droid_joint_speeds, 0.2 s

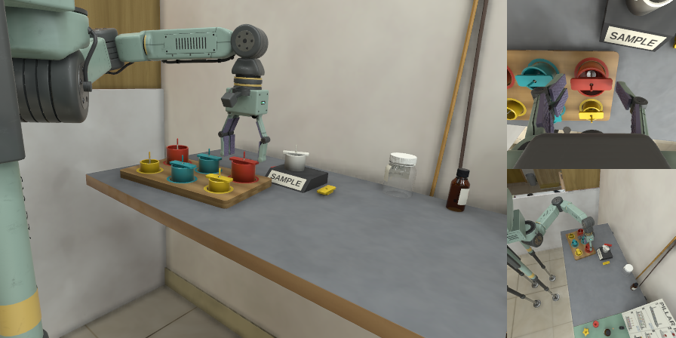R joints -49 99 80 121 77 94 105, 623 -89 83, 0 0 -100, 4 -100 0, 83. Torso joints 598. Base. Camera -43 -545 273, 81 52 -27, 55 -83 6

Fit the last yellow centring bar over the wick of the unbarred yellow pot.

[0.19, 0.17, -0.16, -0.23, -0.21, 0.10, -0.25, 0.37, 0.000, 0.000, 0.000, 0.00]
